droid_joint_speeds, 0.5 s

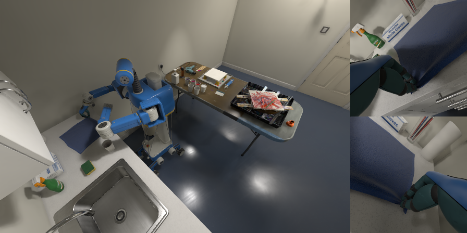R joints -6 64 11 119 57 -71 21, 484 -420 176, 0 0 -100, 100 0 0, 0, tips 15 38 125, 21 50 125, 6 50 125. L joints 93 7 -86 104 59 -102 133, 400 -150 177, 0 -1 -100, -96 -29 0, 0, tips 14 -37 125, 22 -51 126, 3 -50 125. Torso joints 601. Base. Camera 370 832 1171, -42 -50 -76, -75 66 -2

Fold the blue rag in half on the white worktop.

[0.45, 0.11, -0.16, -0.13, 0.13, -0.20, 0.05, 0.99, 0.000, 0.000, 0.000, 0.000, 0.000, 0.000, 0.000, 0.000, 0.000, 0.23, 0.23, 0.07, -0.01, 0.21, 0.11, -0.18, 1.00, 0.000, 0.000, 0.000, 0.000, 0.000, 0.000, 0.000, 0.000, 0.000, -0.001, 0.000, 0.000, 0.000]
